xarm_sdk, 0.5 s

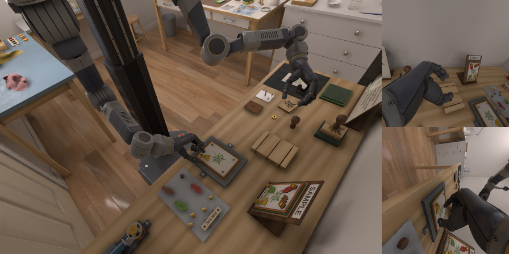R 435 -78 850, 68 23 -70, -31 95 1, 19, tips 15 23 125, 15 71 126, 6 43 74, -9 40 66, -22 39 59. L 595 242 1000, 1 -80 -60, -100 -1 0, 40, tips 15 -20 124, 24 -74 126, 7 -75 126, -10 -40 66, -22 -39 60. Base. Camera 723 -316 1484, -50 39 -77, 71 70 -11
right.set_servo_cartesian([435.2, -77.7, 850.0, 179.5, 45.5, -162.1])
right.set_gripper_position(169)
right.move_thumb(15.2, 23.0, 124.6)
right.move_index(15.5, 70.7, 125.7)
right.move_middle(5.8, 43.3, 74.0)
right.move_ring(-9.5, 40.5, 65.5)
right.move_little(-21.5, 39.1, 59.3)
left.set_servo_cartesian([595.2, 241.8, 1000.3, -179.8, -53.0, -89.4])
left.set_gripper_position(353)
left.move_thumb(15.0, -19.7, 124.2)
left.move_index(23.8, -74.4, 125.6)
left.move_middle(6.8, -74.7, 125.8)
left.move_ring(-9.8, -40.0, 66.3)
left.move_little(-21.5, -38.7, 59.8)
base.move(0.0, 0.0, 0.0)

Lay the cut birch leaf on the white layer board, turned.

right.set_servo_cartesian([467.2, -179.8, 857.6, 179.5, 39.7, -164.6])
right.set_gripper_position(181)
right.move_thumb(15.4, 22.4, 124.6)
right.move_index(15.3, 71.2, 125.7)
right.move_middle(5.7, 43.3, 74.1)
right.move_ring(-9.5, 40.5, 65.4)
right.move_little(-21.2, 39.2, 58.7)
left.set_servo_cartesian([595.5, 241.5, 1000.2, -179.9, -53.0, -89.3])
left.set_gripper_position(354)
left.move_thumb(15.1, -19.6, 124.2)
left.move_index(23.7, -74.5, 125.5)
left.move_ring(-9.9, -39.9, 66.2)
left.move_little(-21.2, -39.2, 59.5)
